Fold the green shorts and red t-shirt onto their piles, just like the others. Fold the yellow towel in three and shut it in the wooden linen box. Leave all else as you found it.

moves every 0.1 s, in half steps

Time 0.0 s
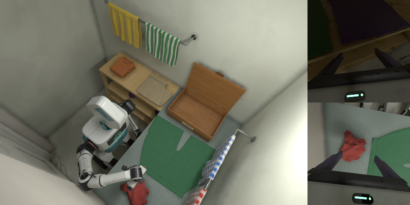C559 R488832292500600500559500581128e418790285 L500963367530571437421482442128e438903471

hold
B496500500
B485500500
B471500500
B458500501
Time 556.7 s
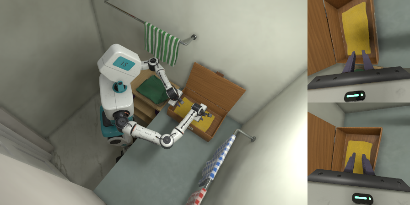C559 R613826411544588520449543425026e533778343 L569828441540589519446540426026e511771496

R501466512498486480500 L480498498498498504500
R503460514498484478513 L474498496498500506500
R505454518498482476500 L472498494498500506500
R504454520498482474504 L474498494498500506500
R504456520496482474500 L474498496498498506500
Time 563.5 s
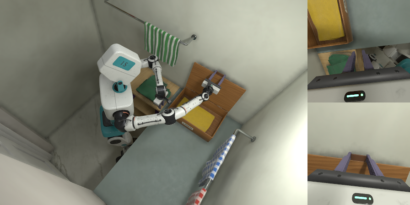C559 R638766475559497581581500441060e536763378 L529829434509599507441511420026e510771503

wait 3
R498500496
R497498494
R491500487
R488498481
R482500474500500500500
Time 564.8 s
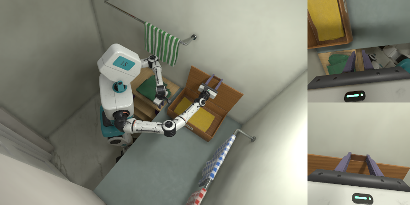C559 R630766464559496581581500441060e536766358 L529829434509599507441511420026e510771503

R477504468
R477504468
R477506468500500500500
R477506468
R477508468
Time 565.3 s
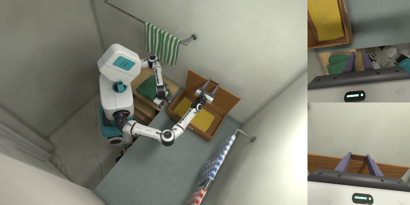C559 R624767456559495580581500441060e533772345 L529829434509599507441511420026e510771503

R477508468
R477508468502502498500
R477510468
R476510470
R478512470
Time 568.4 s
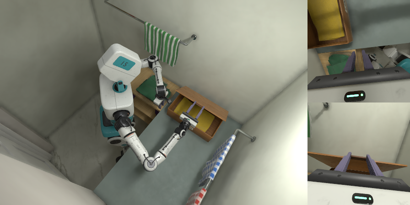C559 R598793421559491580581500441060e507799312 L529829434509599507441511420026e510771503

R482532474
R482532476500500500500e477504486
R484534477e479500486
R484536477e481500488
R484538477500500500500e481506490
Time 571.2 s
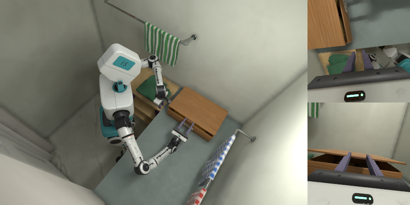C559 R588833406559488580581500441060e496810308 L529829434509599507441511420026e510771503

R497512494
R497512494500500502500
R497514494
R497516494
R497516494
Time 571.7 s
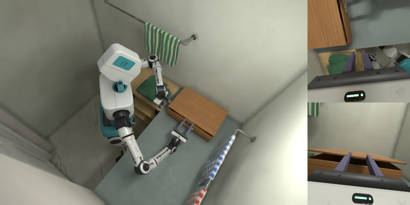C559 R588836406559488580581500441060e496811309 L529829434509599507441511420026e510771503

R497516494
R497516494
R497516494
R497516494
R497518494
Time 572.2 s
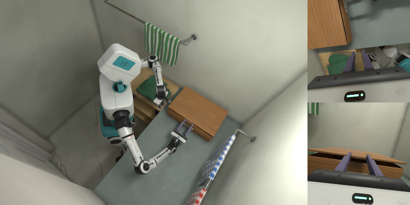C559 R587839406559488580581500441060e496813309 L529829434509599507441511420026e510771503

R497518494
R497518494
R497518494
R497518494
R497518494
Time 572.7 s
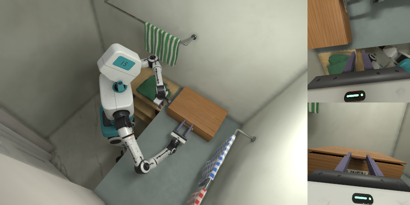C559 R587842406559488580581500441060e496814310 L529829434509599507441511420026e510771503

R497516494
R497516494
R497518494e504498500
R497516494
R497516494
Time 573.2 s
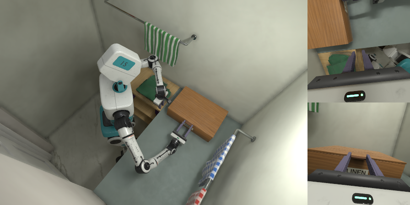C559 R587844406559487580581500441060e497815311 L529829434509599507441511420026e510771503

R497518494
R500500498500500500500
hold
hold
R500502498
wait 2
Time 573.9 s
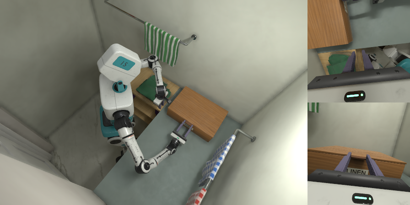C559 R587843406559487580581500441060e496815311 L529829434509599507441511420026e510771503

R500502500500500500515
hold
hold
hold
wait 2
R496500496500500500503 L500498500500500500504
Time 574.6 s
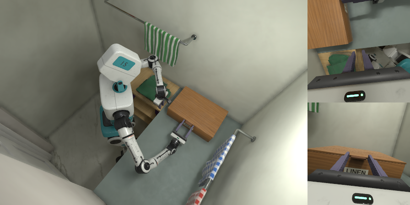C559 R587844406559487580581500441075e497815311 L529829434509599507441511420026e510771503

R493500491500500500513 L500494498500500500517
R489498485 L498488496
R484494477500500500514 L497484494500500500538
R477490468 L497478492e497474492
R473486466498500502508 L495472488500500500521e493456491
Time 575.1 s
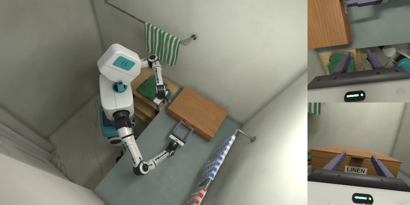C559 R584843401559487580581500441102e493811307 L529827433509599507441511420064e510768502

R471480466496500504500 L493472487
R468476469494500505507 L493474487500500500517
R468472473494498505500 L495474490
R470466477494498505506 L495476490500500500515
R469464483494500503500 L493478489
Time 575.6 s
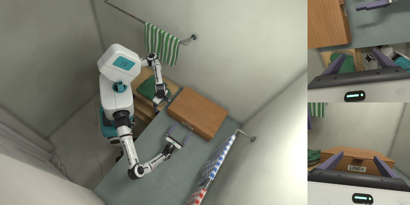C559 R575835392559495581581500441123e486796300 L527818430509599507441511420116e509762498

R473464488494500503504 L493480489500500500509
R479468492496500504500 L497486492e495480492
R482474495498500504500 L498490494500500500503e494480496
R488482497498498502500 L498492496e496488498
R494488498 L498496498
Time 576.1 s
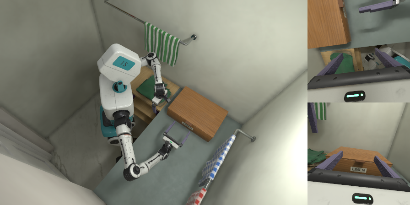C559 R570828390559500580580501441127e482784297 L526815428509599507441511420128e508758496

hold
hold
hold
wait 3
L500498500
hold
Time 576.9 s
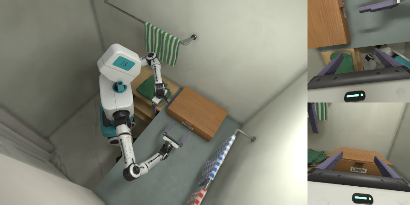C559 R569827390559500581581500441127e481783297 L526814428509599507441511420128e508758496

hold
hold
hold
hold
hold
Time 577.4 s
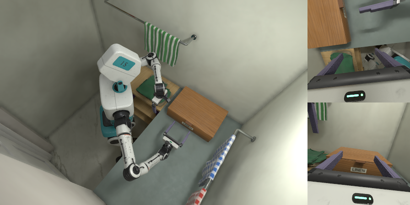C559 R569827390559500581581500441127e481783297 L526814428509599507441511420128e508757496

hold
hold
hold
hold
hold
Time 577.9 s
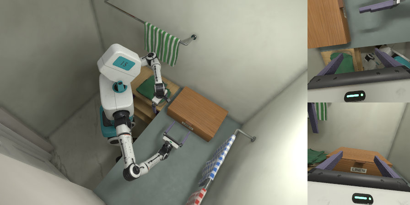C559 R569827390559500581581500441127e481783297 L526814428509599507441511420128e508757496

done
